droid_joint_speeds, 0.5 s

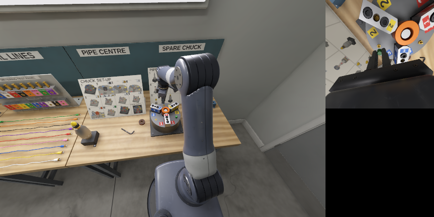R joints -11 39 75 0 66 117, 550 94 144, -1 1 -100, -96 28 1, 14. Torso joints 538. Base. Head -5 50. Camera 18 146 699, 64 -6 -77, -9 -100 0

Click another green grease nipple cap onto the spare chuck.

[0.02, 0.03, 0.02, 0.00, -0.06, -0.02, 1.00, 0.000, 0.000, 0.000, 0.000, 0.00, 0.00]
